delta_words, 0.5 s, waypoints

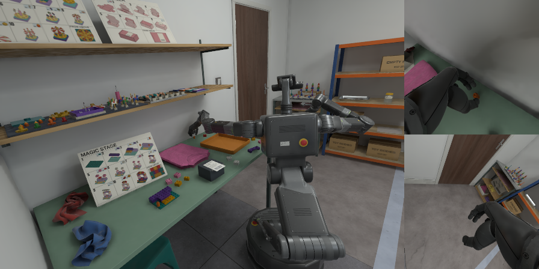R 804 515 1496, 0 100 0, 7 0 100, 44, tips 15 17 125, 24 76 125, 6 76 125, -10 40 66, -21 39 60. L -137 607 1704, -7 97 21, 96 0 29, 28, tips 15 -25 124, 24 -68 126, 6 -68 125, -10 -41 66, -22 -39 59. Base. Camera 648, -3 34 94, 100 9 0

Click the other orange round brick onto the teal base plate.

R right 0 tipaway 0 close 1t500500500i500500500m500500500r500500500l500500500 L down 19 close 16t500492500i500511500m500510500r500500500l500500500 B500500500
